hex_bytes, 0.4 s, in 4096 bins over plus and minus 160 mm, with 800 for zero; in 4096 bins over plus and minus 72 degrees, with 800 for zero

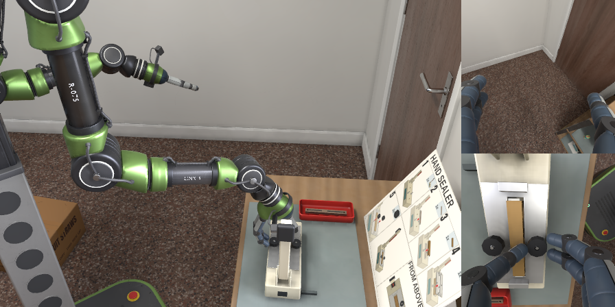R 83 923 854, -1 100 0, -100 -1 2, 24, tips 0 -22 144, 12 19 147, -12 19 146. L -197 710 1350, 52 57 63, 77 0 -63, 126, tips 0 75 145, 12 -74 147, -12 -74 147. Base. Camera 1010, -2 60 80, 100 3 0

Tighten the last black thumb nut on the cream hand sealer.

7FE8017FB80A8097F2D448007F88108008008008007E9801800800800800800800000800800800800800800800800800800800800
